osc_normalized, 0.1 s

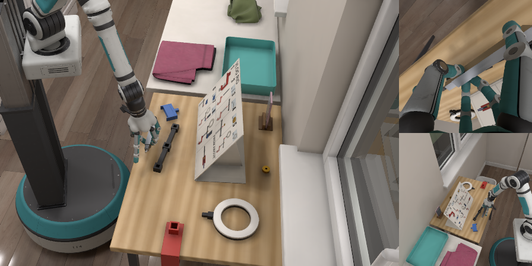R 389 -348 880, 20 -5 -98, 94 -29 20, 16, tips 0 -17 145, 93 -30 144, 8 13 145, -8 13 145, -97 -31 142. Base. Camera 316 -1422 2045, 17 67 -72, 98 -20 4

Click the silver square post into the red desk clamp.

[-0.022, -0.069, 0.094, -0.089, -0.021, 0.021, 0.99, 0.000, 0.000, 0.000, -0.014, 0.003, 0.009, 0.000, 0.000, 0.000, 0.000, 0.000, 0.000, 0.000, 0.000, 0.000, 0.000, 0.000, 0.000]
